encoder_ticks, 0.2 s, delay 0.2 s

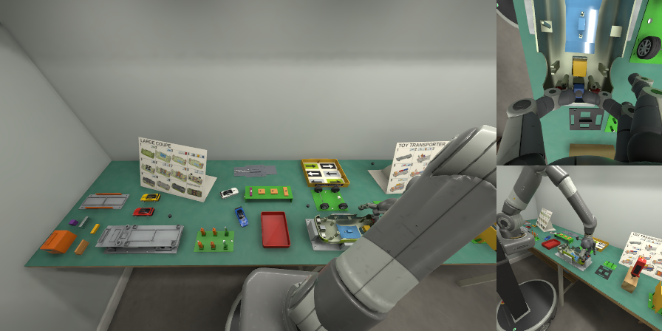R joints 47 32 -3 108 -8 46 -70, 400 -402 85, 2 -1 -100, 100 9 2, 10, tips 0 -18 158, 30 95 176, 0 15 160, -30 98 175. Torso joints 741. Base. Camera 21 163 812, 70 5 -71, 8 -100 0
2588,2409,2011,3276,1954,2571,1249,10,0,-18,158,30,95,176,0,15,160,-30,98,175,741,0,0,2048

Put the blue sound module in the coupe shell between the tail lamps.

2589,2412,2011,3276,1956,2566,1249,0,0,-12,155,30,95,176,0,6,156,-30,98,175,741,0,0,2048
